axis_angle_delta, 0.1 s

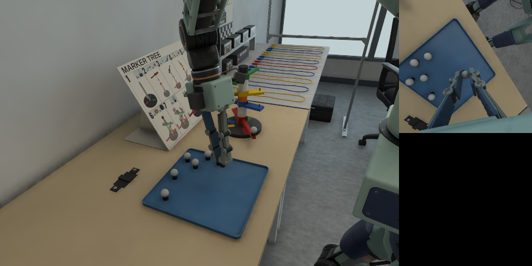R 390 80 114, -23 6 -97, -95 21 24, 19. Base. Camera 97 516 491, 54 -66 -51, -79 -61 -5

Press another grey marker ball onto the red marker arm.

position: 4.0 -4.1 2.6; rotation: 0.00 0.00 -1.00 0.5; gripper: 1.1
base: 0.0 0.0 0.0
